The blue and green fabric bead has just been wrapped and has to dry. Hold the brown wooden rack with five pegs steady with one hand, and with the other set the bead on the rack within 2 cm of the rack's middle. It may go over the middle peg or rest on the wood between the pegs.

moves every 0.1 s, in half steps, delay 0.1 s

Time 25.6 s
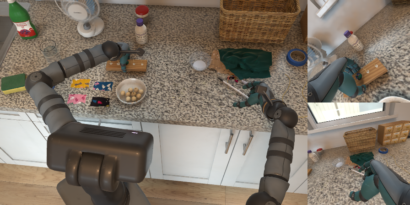C557 R559725402439571536551500586044t515506624i515587626m506543574r490541566l479539560e552700300 L455748460500600500492500400045t515483624i521423626m504423625r487423622l473426609e398691394

Lt500501500i500499500m500499500r500499500l500499500
L499498496t500501500i500498500m500498500r500498500l500498500
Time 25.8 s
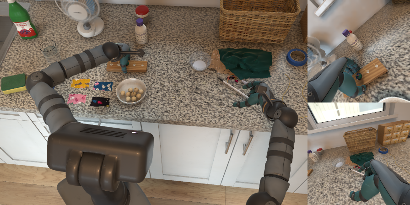C557 R558725402439571536551500586044t515506624i515587626m506543574r490541566l479539560e552700300 L455748460500600500491500400047t515484624i521422626m504422625r487423622l473426609e398691394

Lt500502500i500498500m500498500r500497500l500497500
Lt500502500i500497500m500497500r500497500l500497500
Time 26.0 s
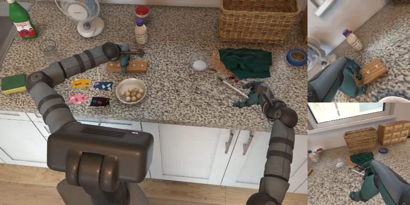C557 R558725402439571536551500586044t515506624i515587626m506543574r490541566l479539560e552700300 L455748460500600500491500400050t515486624i521421626m504421625r487421622l473424609e398691394

Lt500507500i500494500m500493500r500493500l500491500
Lt500509500i500491500m500491500r500491500l500486500
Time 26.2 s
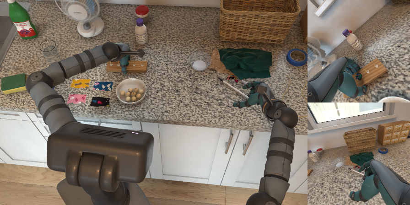C557 R558725402439571536551500586044t515506624i515587626m506543574r490541566l479539560e552700300 L455748460500600500491500400057t515489624i521417626m504417625r487417622l473419609e398692394

Li500493500
Lm500497500
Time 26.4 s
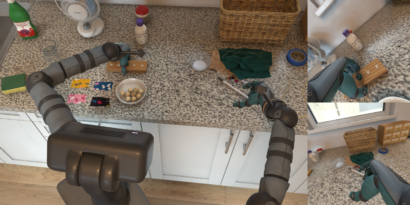C557 R558725402439571536551500586044t515506624i515587626m506543574r490541566l479539560e552700300 L455748460500600500491500400066t515494624i521413626m504412625r487412622l472410609e398692394

hold
hold
hold
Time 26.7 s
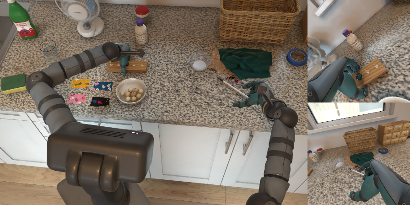C557 R558725402439571536551500586044t515506624i515587626m506543574r490541566l479539560e552700300 L455748460500600500491500400068t515495624i521412626m504412625r487411622l473410609e398692394

hold
L499486496
L499470496
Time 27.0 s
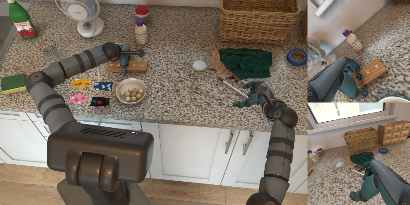C557 R558725402439571536551500586044t515506624i515587626m506543574r490541566l479539560e552700300 L455746460500600500491500400068t515495624i521412626m504412625r487411622l473410609e398691394

L499452496
L499436494
